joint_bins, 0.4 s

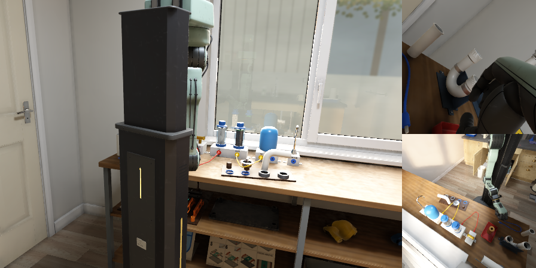R joints -45 -4 121 19 -60 -35, 396 418 141, 33 30 -90, 21 90 38, 12, tips 23 34 128, 23 78 131, 8 52 89, -13 49 79. Torso joints 656. Base. Camera -767 -609 542, 82 53 -23, 55 -84 4

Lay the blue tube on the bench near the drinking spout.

104 154 100 142 95 69 27 128 128 128 128 128 128 128 128 128 128 128 128 128 128 128 128
